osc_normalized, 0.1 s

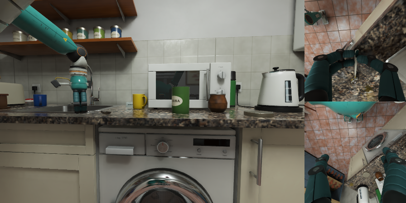R 304 16 390, 0 0 -100, 0 100 0, 126, tips 0 -75 146, 12 74 147, -12 74 147. L 233 598 13, 3 0 -100, 13 99 1, 3, tips 0 12 129, 12 -8 130, -12 -8 130. Camera 157 69 82, 65 76 -5, 76 -65 0

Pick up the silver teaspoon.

[0.000, 0.000, 0.000, 0.000, 0.000, 0.000, -1.00, 0.000, 0.000, 0.000, 0.000, 0.000, 0.000, 0.000, 0.000, 0.000, 0.002, 0.001, 0.031, 0.000, 0.000, 0.000, 0.99, 0.000, -0.010, 0.000, 0.000, 0.000, 0.000, 0.000, 0.000, 0.000]
